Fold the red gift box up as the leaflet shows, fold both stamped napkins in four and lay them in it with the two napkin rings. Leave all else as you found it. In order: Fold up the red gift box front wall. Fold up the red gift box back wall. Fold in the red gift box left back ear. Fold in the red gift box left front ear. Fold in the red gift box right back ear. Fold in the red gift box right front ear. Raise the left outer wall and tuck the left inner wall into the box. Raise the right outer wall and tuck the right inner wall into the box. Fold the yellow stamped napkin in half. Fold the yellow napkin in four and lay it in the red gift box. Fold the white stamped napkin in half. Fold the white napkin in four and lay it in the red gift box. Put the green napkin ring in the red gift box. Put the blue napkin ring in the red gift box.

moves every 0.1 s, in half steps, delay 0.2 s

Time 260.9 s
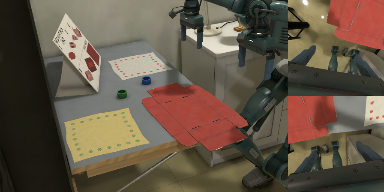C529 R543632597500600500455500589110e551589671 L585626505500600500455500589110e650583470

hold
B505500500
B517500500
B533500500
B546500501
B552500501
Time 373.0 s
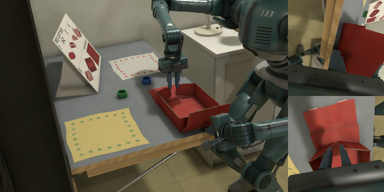C529 R520663559500600500594500534022e513594631 L545670489470550582483413547000e635633454

L494486518
L492486519
L491486520
L491490520e493492498
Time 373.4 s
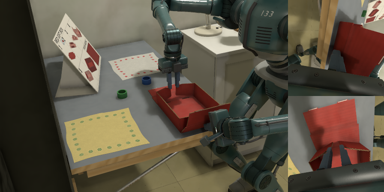C529 R520663559500600500594500534022e513594631 L544668493470550582483413547000e634632454

L491492520
L491494520
L493498516
L495500509
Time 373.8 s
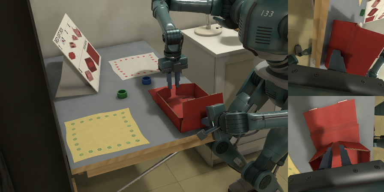C529 R520663559500600500594500534022e513593631 L542665497470550582483413547000e633631453

L498500504
hold
R502512496
hold
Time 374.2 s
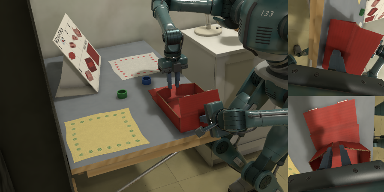C529 R520663559500600501594500534022e513594631 L541665499470550582483413547000e632632454

L500502500500500500510
L498500501500500500506
L498498501503500500509
L498498501504500502500
L499496498504500502514
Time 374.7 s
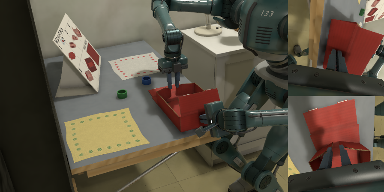C529 R520663559500600501594500534021e513594631 L542665499470550582483413547002e633632454

L498494501507500502500
L497494503507500502508
L498494504
L498494504503500500507
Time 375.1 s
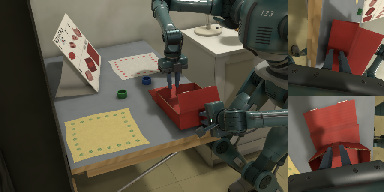C529 R520663559500600501594500534021e513594631 L542664499469546583485411543020e633632454

L498494507499500498500
L498494510496500498508
L494494512493502498500
L494496515493502498508
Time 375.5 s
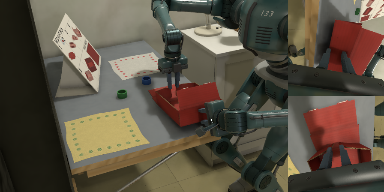C529 R520663559500600501594500534021e513594631 L541662499469546584485411543034e633632453

L494496515493500498500
L494498518493500498507
L494498518495500497500
L494498518492502496503
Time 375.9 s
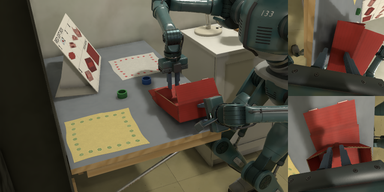C529 R520663559500600501594500534021e513594631 L541660500470549582484413546049e632630453

L495502519488502494500
L495506522482502494500
L495512522478500492500
R503514497499500498500 L495512519477500490500
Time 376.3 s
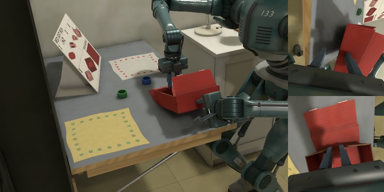C529 R520663559500600501594500534021e513593631 L540658502471554579482416551054e630628452

L495512519477502490500
L494512521477502490503
R502518499 L494514521477502490500
L495512519477502490500
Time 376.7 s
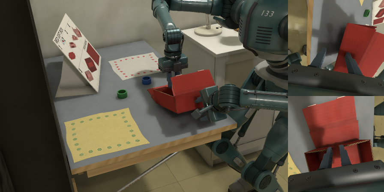C529 R520662559499600501594501534021e513593631 L540659503474567569477426563054e627625452

L495512517477502490500
L496510514477500490500
L496510511478500492500
L496508508477500493497
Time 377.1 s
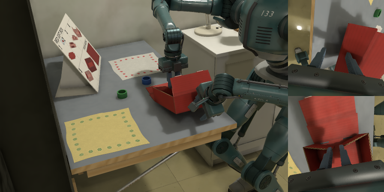C529 R520662558499600500594501534021e513593631 L539660505479579558473438574056e622622452

L495508507478500492500
L495506507478500492500e471480505
L496506508479502494500
L496504508482502494500
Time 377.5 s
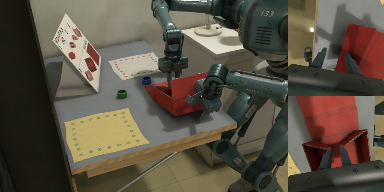C529 R520662558499600500594501534023e513593631 L539662505483587546470451582052e618620453

L496506508488500494500
L496504508493500498500
R503516500500500497497
hold
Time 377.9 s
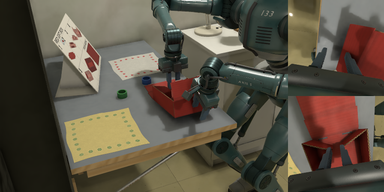C529 R520662558499600500594501534024e513593631 L539663505488594533468465588051e613617454

hold
hold
hold
hold
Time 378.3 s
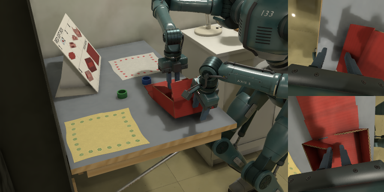C529 R520663558499600501594501533021e513593631 L539663505488594532468466588051e613617455

L495502507
L495504507501500502495
L497510505504500502500
L498514501504498502494
L500516500504498502500
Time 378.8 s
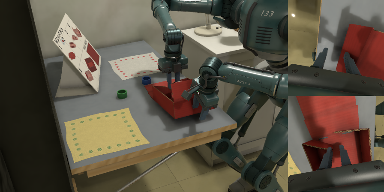C529 R520663558499600500594501533021e513593631 L539664506488594533468465588045e613617455

L500516500505498503491
L498516501510500502500
L498516501511500504490
L498516501512500506500
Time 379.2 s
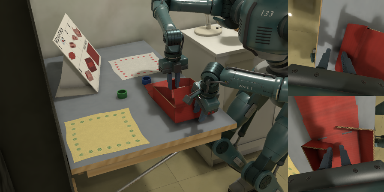C529 R520663558499600500594501534021e513594631 L539667506486592537468461586031e615620454

L498514501514500504500
R498506501 L500510497517500505500
L502506490522500508500
L506502482525500508500
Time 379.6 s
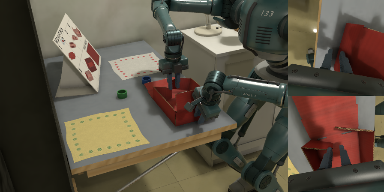C529 R520664558500600500594500534021e513594631 L539670506483587546470451582021e619623454

L506500479525500508503
L506496479525500508500
L508494478525500508508
L507492477526500510500
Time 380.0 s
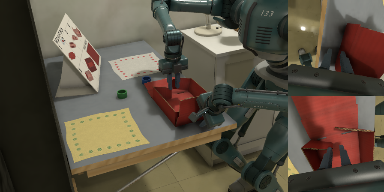C529 R520664558500600500594500534021e513594631 L541670502477576561474435571024e627626453

R498506501500500500503 L508488475526500510508
R498504501 L510488474525500508500
R500502500500500500504 L508486475525500508508
R500498500 L506484479525500508500e516506500
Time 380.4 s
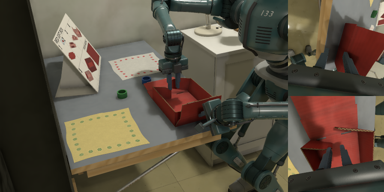C529 R520664559500600500594500534023e513594631 L543668496472561574479421557040e633629452

R500494500499500498505 L504480486525500508508e513504500
R498488501 L500474497523500510500
R498486501500500500508 L498470507522500508500
R498486501 L498476510517500505500
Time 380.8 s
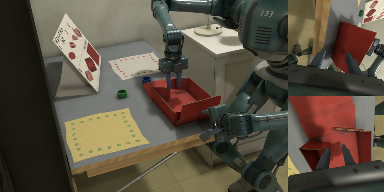C529 R520662559500600500594500534032e513593632 L544663493469544584485410542056e635630453

R500486503502500499508 L498484507511500504500
R498484504
R498484504500500500509 L498498501501500502503
R498482504 L500500500500500500500
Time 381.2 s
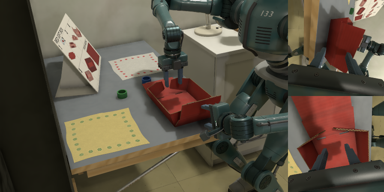C529 R520659559500600501594499534048e513592632 L543659495467536588488407533056e636632453

R498482507500500500505
R494486512
R492490519500500500503
R492492525
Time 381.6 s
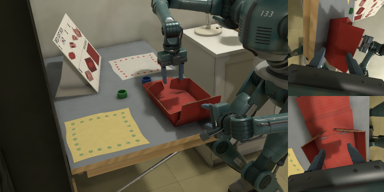C529 R519656561500600500594500534062e514590634 L543659495467535588488406533059e636632453

R489492527
R487492529500498500500
R489494527500498500503
R492496522
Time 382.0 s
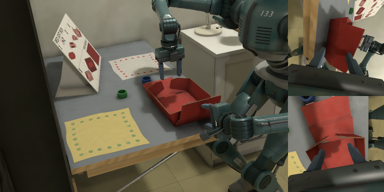C529 R517654567500600500594500534065e515590641 L543659495467535588488407533059e636632453

R496498514
R497498505
hold
R500500500
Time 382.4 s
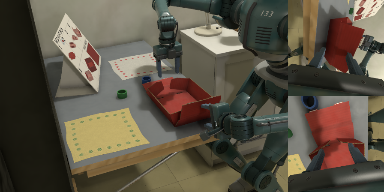C529 R516653570500600500594500535068e515590644 L543659495467536588488407533059e636632453

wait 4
L501500502
hold
hold
hold
R499504498500500500497
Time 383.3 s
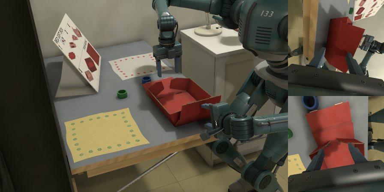C529 R516653570500600500594500535068e515590644 L543659495467536588488407533059e636632453

R497508500500500500491
R494514499500498500500
R492518499500498500496
R493518498
R496516498
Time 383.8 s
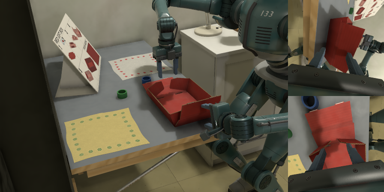C529 R515655570500600500594500535059e515591644 L544659495467536588488407533059e636632453

R497514500
R500512500500500500492
R500510500
R500510500500498500493
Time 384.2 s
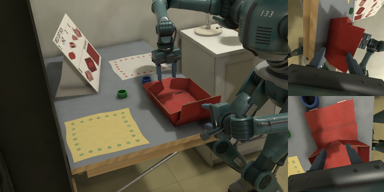C529 R514659570500600500593500536051e515593643 L544659495467536588488407533059e636632453

R500510500
R501510502500500500493
R503512500e500498500
R503512500500500500493
